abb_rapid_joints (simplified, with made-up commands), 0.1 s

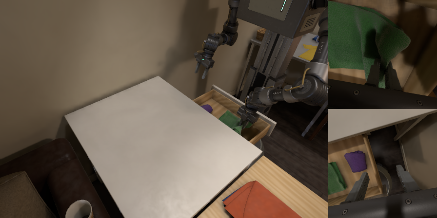R joints -15 8 -14 125 -28 -97 40, 323 -197 912, 23 -6 -97, 6 -100 7, 60. L joints 42 26 -117 91 -32 -47 -33, 277 183 735, 10 -3 -99, -10 99 -4, 12. Torso joints 939. Base. Camera 1113 628 1627, -39 -63 -68, -85 52 0
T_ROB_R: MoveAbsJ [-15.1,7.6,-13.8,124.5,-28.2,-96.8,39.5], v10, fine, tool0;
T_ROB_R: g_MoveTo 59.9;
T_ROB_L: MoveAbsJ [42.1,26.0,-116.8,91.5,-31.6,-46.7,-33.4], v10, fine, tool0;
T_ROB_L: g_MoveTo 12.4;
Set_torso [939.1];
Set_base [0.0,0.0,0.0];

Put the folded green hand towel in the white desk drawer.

T_ROB_R: MoveAbsJ [-15.1,7.5,-13.8,124.5,-28.1,-96.8,39.4], v10, fine, tool0;
T_ROB_L: MoveAbsJ [40.9,26.7,-118.7,87.3,-27.1,-44.2,-37.2], v200, fine, tool0;
T_ROB_L: g_MoveTo 6.8;
Set_base [0.1,0.0,0.0];
